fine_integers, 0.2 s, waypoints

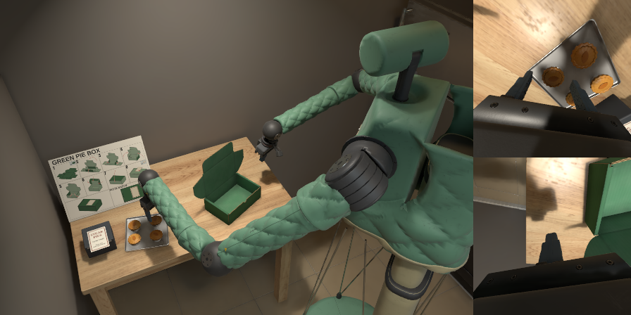R 645 -254 131, 26 -4 -96, 16 99 0, 0. L 895 247 80, 0 -1 -100, 15 99 0, 74. Base. Camera -86 1062 1466, 42 -62 -66, -85 -53 -3
64481,-25368,13069,2275,28672,-310,0,89469,24668,7962,2429,31315,-78,7441,0,0,0

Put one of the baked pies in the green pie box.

64434,-25381,13029,2279,28667,-316,6,90902,24911,6411,2444,31290,49,7441,-8,0,-2
